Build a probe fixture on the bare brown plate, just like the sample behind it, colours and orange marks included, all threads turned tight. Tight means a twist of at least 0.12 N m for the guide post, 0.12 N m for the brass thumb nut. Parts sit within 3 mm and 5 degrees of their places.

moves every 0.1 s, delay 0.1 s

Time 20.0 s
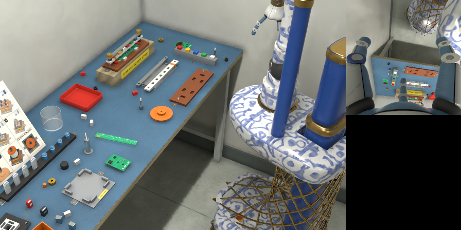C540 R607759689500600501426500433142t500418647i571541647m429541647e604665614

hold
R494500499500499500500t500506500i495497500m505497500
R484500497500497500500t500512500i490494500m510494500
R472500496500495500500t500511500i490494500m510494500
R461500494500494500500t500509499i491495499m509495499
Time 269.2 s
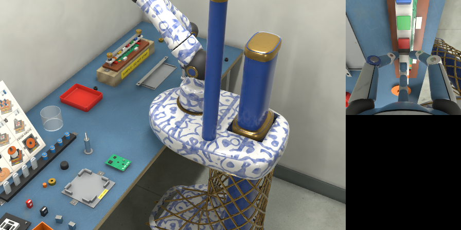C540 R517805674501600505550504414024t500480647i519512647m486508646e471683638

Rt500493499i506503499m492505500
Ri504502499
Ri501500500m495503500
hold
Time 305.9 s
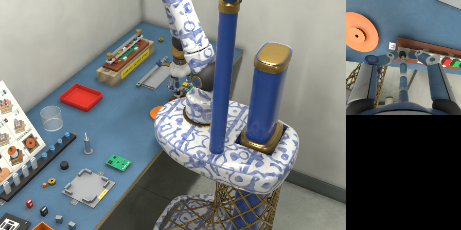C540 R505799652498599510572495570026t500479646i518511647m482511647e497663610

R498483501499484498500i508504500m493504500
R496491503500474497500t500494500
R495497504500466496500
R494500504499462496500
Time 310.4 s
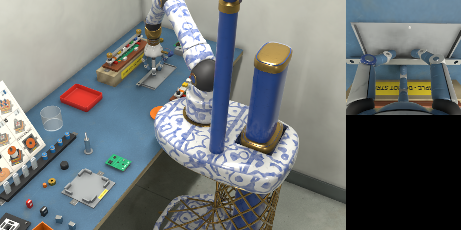C540 R477815706500600500415500448034t500475647i522512647m478513647e497697649

Rt500506500i495497500m505497500
Rt500506500i494497500m505497500
Rt500506500i494497500m505497500
Rt500506499i494497499m501499499
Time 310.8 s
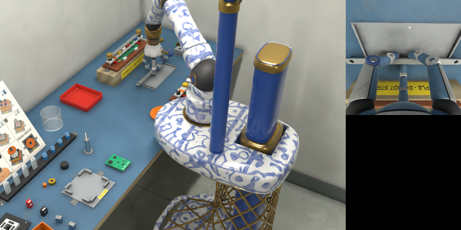C540 R477815706500600500415500448023t500482647i516509647m482510648e497697649

Rt500507499i499499499
Rt500507499
Rt500506499
Rt500506499
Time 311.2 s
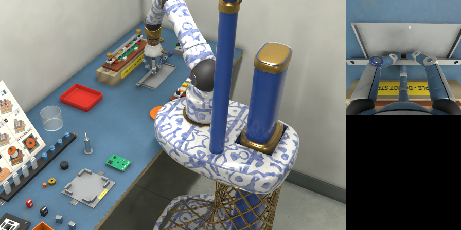C540 R477815706500600500415500448019t500487647i514508647m481512647e497697649

Rt500503498i498499499m504497498
Rt500503498i496498498m506495497
hold
hold
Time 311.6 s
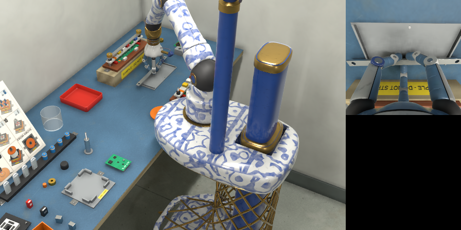C540 R477815706500600500415500448016t500488647i513507645m481512647e497697649

R500497500
R500494500
R500490500
R500488500
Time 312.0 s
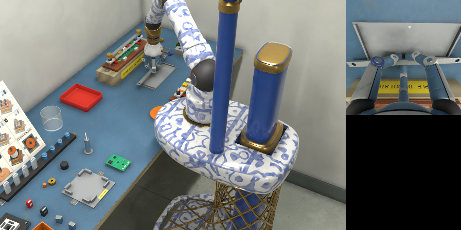C540 R477813706500600500415500448016t500488647i512506645m481512647e498696648

R500489500
R500492500
hold
Ri498501500m505495498
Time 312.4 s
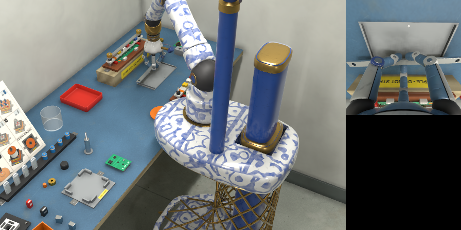C540 R477809706500600500415500448016t500488647i512506645m481512647e498694647

hold
hold
R503498495500503500500
R505496490500506500500
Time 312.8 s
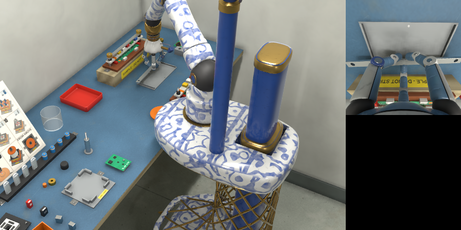C540 R477809705500600500414500449016t500488647i512507646m481512647e498693647

R509493483500511500500e498485489
R513491476499516500500
R517488469499520499500
R519486464500523499500
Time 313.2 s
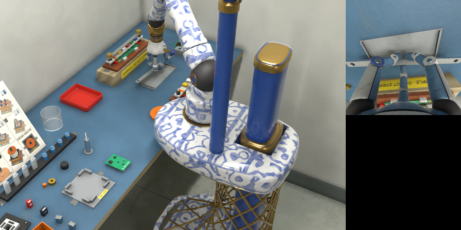C540 R483806696500600500405500469016t500488647i512507646m481512647e498685641

R520486462500524499500
R520486462499525500500
R520487462499525500500
R520487462499525499500
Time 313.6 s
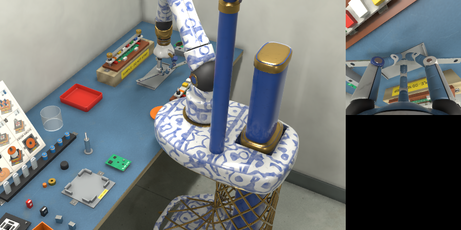C540 R491800680500600501400500505016t500488647i512507646m481512647e501673630

R520487463499527499500
R520487466499529499500
R519489472499532499500
R517492478499535499500
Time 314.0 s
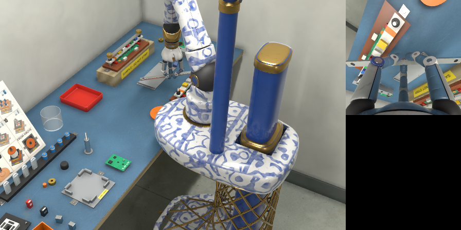C540 R500795666500600501411500546016t500488647i512507646m481512647e503665620

R514495487500537499500
R512496494500538499500
R511498498500538499500e490502496
R510500501500539500500
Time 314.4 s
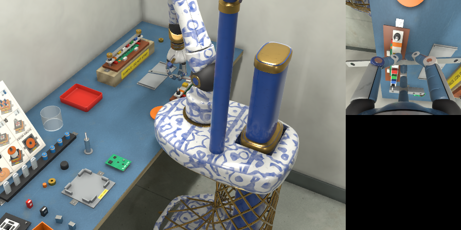C540 R506793662501600500449500586016t500488647i512507646m481512647e502664616

R509500502500538499500
R510500503500538499500
R510500503501538499500
R511500504501538499500
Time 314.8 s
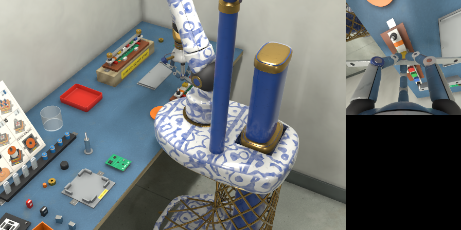C540 R510794663502600500503500600016t500488647i512507646m481512647e498665616

R511499507501538500500
R511500512501538500500
R510501517501538499500
R510502521501538499500e483517513
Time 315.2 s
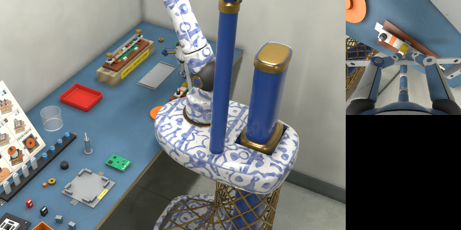C540 R514794668502600500556499583016t500488647i512507646m481512647e494669619

R509502523501534499500
R508503522501528500500
R506504518501520500500
R503503512501512500500
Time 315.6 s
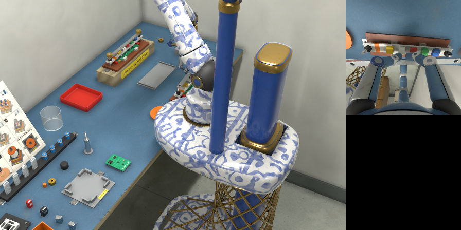C540 R517795677502600500585498553016t500488647i512507646m481512647e489676625

R501501506501506500500
hold
hold
hold
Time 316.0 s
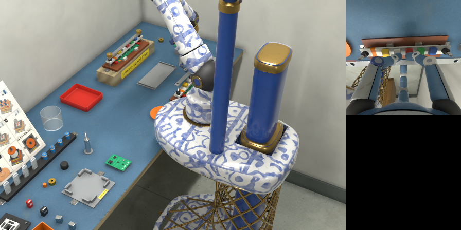C540 R518795679502600501588498548016t500488647i512507646m481512647e488677626

R500501500500499499500
R500502500
R500503500501499498500
R500504500501498498500
R500504499
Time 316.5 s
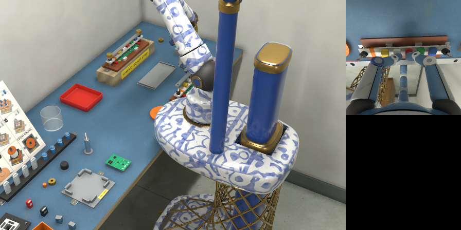C540 R518796679504600501587496549016t500488647i512507646m481512647e487677626

R500504500
hold
R500500500
hold
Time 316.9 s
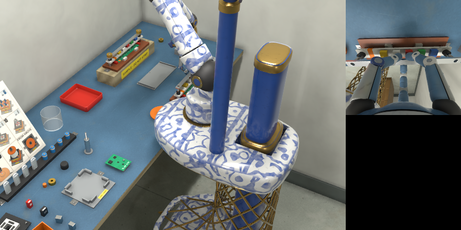C540 R518798679505600502586495550016t500488647i512507646m481512647e487678627

hold
R500500500
R500501500
R500503500
R500504500
R500504500
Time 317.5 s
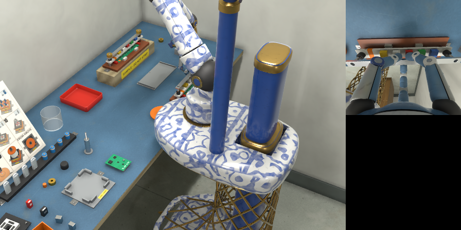C540 R518799679505600501586495550016t500488647i512507646m481512647e487679628

R500503499
hold
R500500500
hold
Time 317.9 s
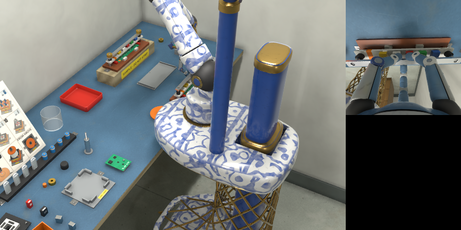C540 R518800678505600502586495550016t500488647i512507646m481512647e487679628

hold
R500502500
R500504500
R500506500
R500506500
